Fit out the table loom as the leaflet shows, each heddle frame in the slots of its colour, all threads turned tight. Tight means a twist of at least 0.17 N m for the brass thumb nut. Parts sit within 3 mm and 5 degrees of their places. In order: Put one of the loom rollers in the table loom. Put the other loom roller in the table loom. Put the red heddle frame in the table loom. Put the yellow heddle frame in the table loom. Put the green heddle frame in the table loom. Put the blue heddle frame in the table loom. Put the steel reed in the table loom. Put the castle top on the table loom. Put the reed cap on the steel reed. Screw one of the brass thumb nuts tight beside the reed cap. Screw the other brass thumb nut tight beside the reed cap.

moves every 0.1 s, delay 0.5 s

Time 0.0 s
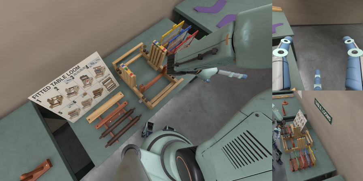C570 R598603313595529510500531405142t500418647i571541647m429541647e549510264 E518570

hold
B500499502
B502497508
B504494517
B505490526
B507487534
B508484541
B510481548
B512479555
B513477561
B514475567
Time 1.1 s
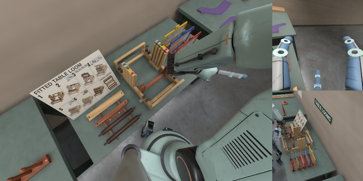C570 R598603313595529510500531405142t500418647i571541647m429541647e549510264 E518570

B516474572
B517472575
B517471577
B518470581
B518470582
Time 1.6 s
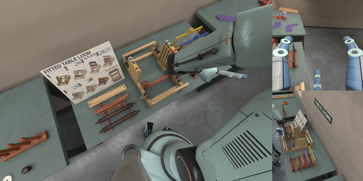C570 R598603313595529509500531405142t500418647i571541647m429541647e549510264 E518570

B518469584
B518470582
B518470581
B517471578
B517472576
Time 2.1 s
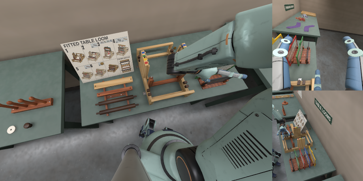C570 R598603313595529509500531405142t500418647i571541647m429541647e549510264 E518570

B516474571
B515475568
B513476563
B511479557
B510481550
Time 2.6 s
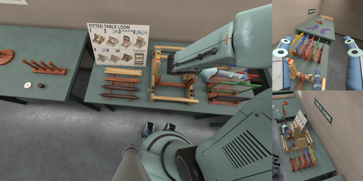C570 R598603313595529509500531405142t500418647i571541647m429541647e549510264 E518570

B509484541
B507487534
B505490526
B503493518
B502497510
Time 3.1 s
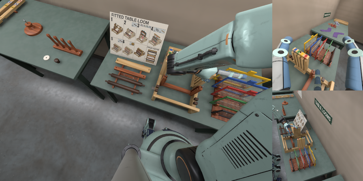C570 R598603313595529509500531405142t500418647i571541647m429541647e549510264 E518570

hold
hold
hold
hold
hold
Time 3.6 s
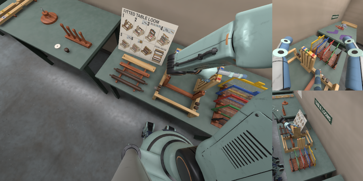C570 R598603313595529509500531405142t500418647i571541647m429541647e549510264 E518570

hold
E498499
E483494
E454485
E420474
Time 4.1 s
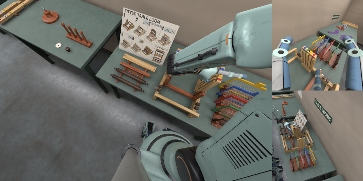C570 R598603313595529510500531405142t500418647i571541647m429541647e549510264 E518570

E390464
E372458
E371458
E385463
E414472
E450484
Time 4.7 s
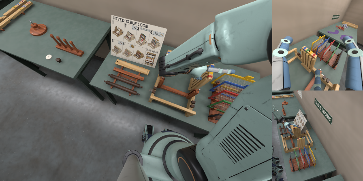C567 R585603327593529524515531406142t500418647i571541647m429541647e544510270 E510567

hold
hold
hold
hold
hold
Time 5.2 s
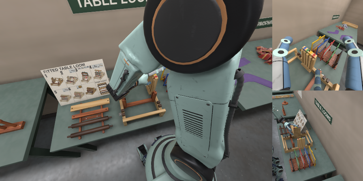C555 R515606356560529574568531433142t500418647i571541647m429541647e516513287 E473556

hold
R494503493503501508500t500501501i498499501m502499501
R487507486507503517500t500506502i492495503m508495503
R481510481509504523500t500504501i495497502m505497502
R478513478510505527500t500511503i485492504m515492504
R477513477511506529500t500501499i500500498m500500498
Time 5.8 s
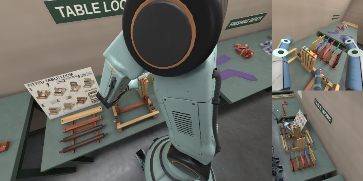C554 R506607357554529579573531439142t500418647i571541647m429541647e512514288 E469554

R477513477510506530500t500500498
R477512477509506529500t500498497i505503496m495503496
R477512476509507529500t500502499i500500498m500500498
R477513476508508530500t500505499i498499499m502499499
R477513477506509530500t500507500i496498500m504498500
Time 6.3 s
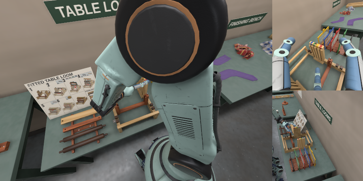C554 R497612348547537580550563441127t500426649i561535650m439535650e510514285 E469554

R477513477505510530500t500505500i496497500m504498500
R477513477505510530500i496497500m504497500
R476512477505510530500t500501500i496497500m504497500
R476513476503511530500t500507500i495498500m504497500
R477513476502512529500t500502500i495498500m505498500
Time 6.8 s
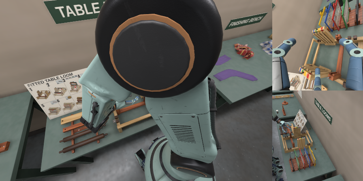C554 R484619335535546582500587451128t500428647i562536647m438536647e505514280 E469554

R476513476502512529500t500507500i495498500m505498500
R477513477501513529500t500501500i496497500m505498500
R476513476500513529500t500507500i496497500m505497500
R476513476499514529500t500507500i496497500m504497500
R476513476498514528500t500508500i495497500m504497500
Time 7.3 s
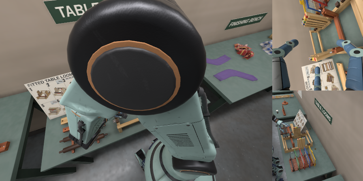C554 R471626322522555580444575464113t500435647i556532647m444532647e500516275 E469554

R476513477497515528500t500506500i495497500m505497500
R476513477496516528500t500505500i495497500m505497500
R476513476495516527500t500499500i495498500m505497500
R477513476495516526500t500505500i495498500m505497500
R476513476494517526500t500501500i495498500m505498500
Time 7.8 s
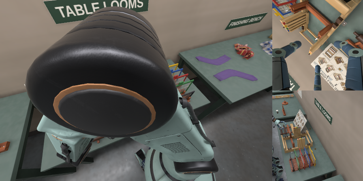C554 R457633308510563577407534485098t500443647i550529646m450529646e495519270 E469554

R476513476493517526500t500508500i496497500m505498500
R476513476493518525500t500505500i496497500m504498500
R476513477492519524500t500505500i496497500m504497500
R475514476491519524500t500505500i496497500m504497500
R475514476490519523500i496498500m504498500
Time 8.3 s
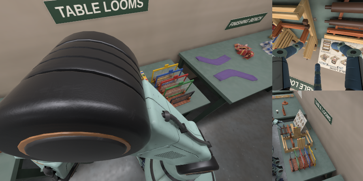C554 R444641295498571570402484514084t500449647i543525646m457525646e489522265 E469554

R476514476490520523500t500512498i486492497m514492497
R477517476489520522500t500505500i496498500m504498500
R480528480490516518500t500503500i497498500m503498500
R484538485493512514500t500507499i493496499m507496499
R490538491496507508500t500501500i501501501m499500501
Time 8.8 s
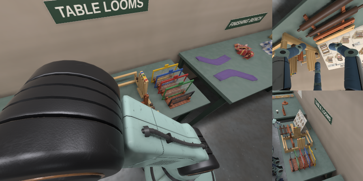C554 R430648282488578562430449550070t500457647i537521646m463521646e483526260 E469554

R496532496498503503500m498501501
R500517499499501501500
R501506500
Rt500499500
hold
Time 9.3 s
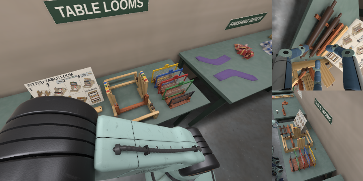C554 R419663271479582554467442575049t500466646i528516645m472516645e474535255 E469554

R500501502
R497509507
R494518514
R492525519
R491528521
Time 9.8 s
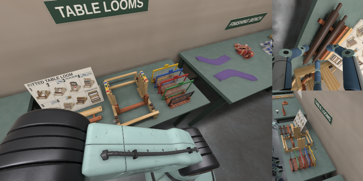C554 R419670270479582553470443576056t500464646i531518647m469518647e469542254 E469554

R493524518500499501500
R495518513
R498509506
hold
R500500500
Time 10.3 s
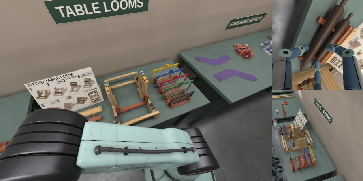C554 R416678277480582553469443576056t500464646i531518647m469518647e465547257 E469554

Rt500505500i495497500m505497500
Rt500501500i498499499m502499499
Rt500504499i493496498m507496498
Rt500504500i496497500m504497500
Ri497498501m503498501
Rt500503501i498498501m502499501
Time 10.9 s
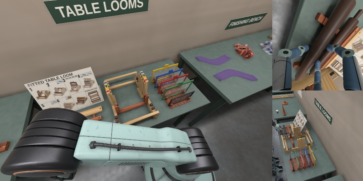C554 R415685281478582553469443576056t500464646i531518647m469518647e461554260 E469554

Rt500504500i496498500m503498500
Rt500501500i498499499m502499499
Rt500504499i495497498m506497498
Rt500505498i494496497m506496497
Rt500506498i494496498m506496498
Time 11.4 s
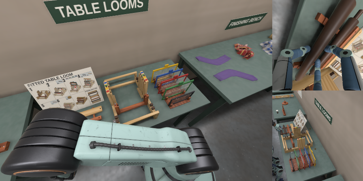C554 R415685281478582553469443576043t500469646i526515646m475514646e461554260 E469554

Rt500507498i496496499m503496499
Ri498496500
Ri499496500
Rt500506498m501496499
R500498500
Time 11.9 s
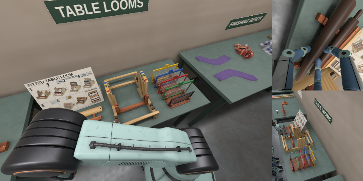C554 R415685281478582553469443576037t500471647i521513646m479513645e461554260 E469554

R500487501
R502475504
R507466514499500499500i500495499
R512462526498500499500
R515462533497500499500m500496500
